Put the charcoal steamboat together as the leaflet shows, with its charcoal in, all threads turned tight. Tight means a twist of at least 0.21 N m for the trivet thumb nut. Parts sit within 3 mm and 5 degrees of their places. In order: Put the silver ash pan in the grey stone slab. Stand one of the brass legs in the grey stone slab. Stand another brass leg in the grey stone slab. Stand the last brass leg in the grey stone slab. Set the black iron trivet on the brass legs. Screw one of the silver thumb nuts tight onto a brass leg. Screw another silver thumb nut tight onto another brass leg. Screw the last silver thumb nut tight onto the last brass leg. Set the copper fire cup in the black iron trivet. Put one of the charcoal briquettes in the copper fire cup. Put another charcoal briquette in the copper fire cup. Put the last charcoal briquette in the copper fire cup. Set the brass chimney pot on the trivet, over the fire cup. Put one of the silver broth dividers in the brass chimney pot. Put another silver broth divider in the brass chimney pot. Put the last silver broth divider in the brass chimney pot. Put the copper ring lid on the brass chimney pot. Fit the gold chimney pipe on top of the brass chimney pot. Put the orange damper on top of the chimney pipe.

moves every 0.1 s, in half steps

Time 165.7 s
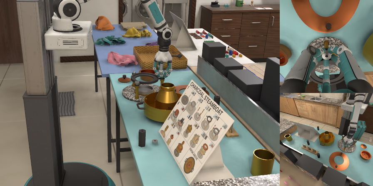C523 R537681747500600500423500436024t500482647i519494647m512518647r488516647l482494648e483536720

R498494496500456500500t500499500i501500500m501501500r500501500
R497496497500416500500r500501499l500500499
R496498495500396500500t500497499i503499500m502503500r498502499l498500499
R497498497500392500500t500493499i505498500m503504500r497505499l494499499
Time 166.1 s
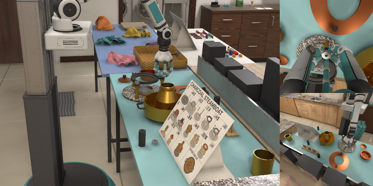C523 R537681746500600500464500407028t500479648i520494647m513519647r487518647l480493647e483535720

R498498496500392500500t500493499r497504500l494498499
R499496498500392500500t500496499i502499500m501501500r499502500l497499499
R499498498500392500500t500499500m500499500
R499498498500390500500t500502500r501499500l501500500
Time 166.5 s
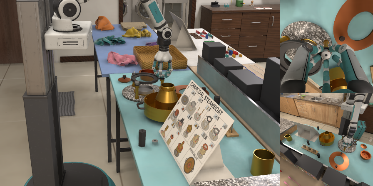C523 R537681746500600500541499409037t500473646i524493647m515521647r485521646l476492646e483535720

R497498497500390500500
R498498496500392500500
R499498498500392500500
R499498498500392500500
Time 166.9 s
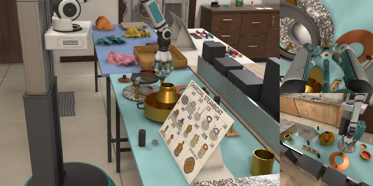C523 R537681746500600500594500466034t500475647i524493647m515520647r485520646l476492646e483535720

R497498499500392500500
R497498499500392500500
R499496498500392500500
R499496498500392500500
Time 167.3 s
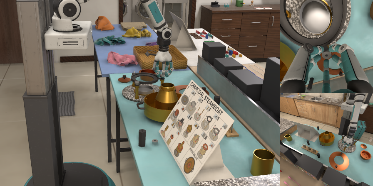C523 R537681746500600500594500535034t500475647i524493647m515520647r485520646l476492646e483535720

R499498498500392500500
R497498497500392500500
R497498497500392500500
R497498499500392500500
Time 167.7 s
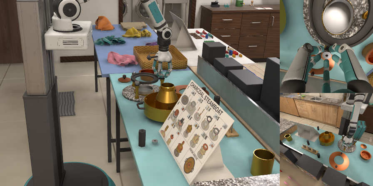C523 R537681746500600500532500595034t500475647i524493647m515520647r485520646l476492646e483535720

R499498498500392500500
R499498498500392500500
R499498498500392500500
R497498499500392500500
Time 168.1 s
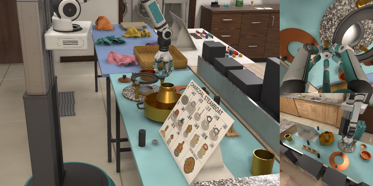C523 R537681746500600500455500589034t500475647i524493647m515520647r485520646l476492646e483535720

R497498497500392500500
R497498497500392500500
R499498498500392500500
R499498498500392500500
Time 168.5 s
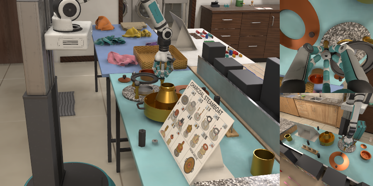C523 R537681746500600500405500530034t500475647i524493647m515520647r485520646l476492646e483535720

R497498499500392500500
R497498497500420500500
R499496498502462499500
R499496498
